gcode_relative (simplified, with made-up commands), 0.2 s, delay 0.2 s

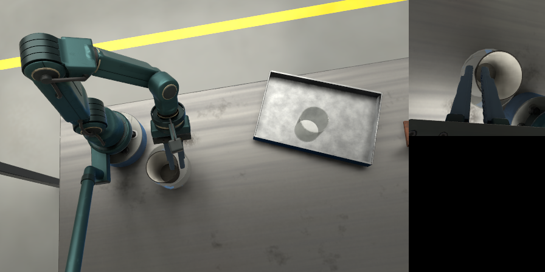R 167 -109 955, -10 -44 -89, -99 -3 13, 12. Camera 283 -277 1678, -6 30 -95, 99 -13 -10

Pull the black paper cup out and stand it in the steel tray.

G91 G1 X0.0 Y0.0 Z0.0 A0.0 B0.0 C-0.5 S5.6
